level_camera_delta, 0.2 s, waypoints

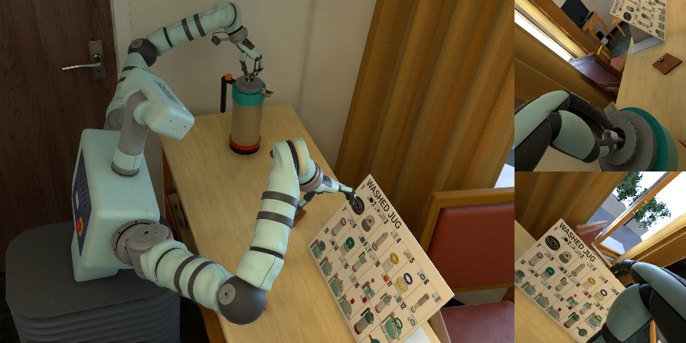R 209 892 887, 0 100 0, 95 0 31, 81, tips 12 -32 89, 18 110 90, 3 110 91. L 48 986 1580, 0 100 1, -93 0 37, 9, tips 13 -27 104, 20 -49 105, 6 -49 105. Base. Camera 1290, 5 67 74, 100 -7 0

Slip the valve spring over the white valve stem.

Rt500500500i500500500m500500500 L500503500500500500491t501491497i499504498m500504498 B500500500
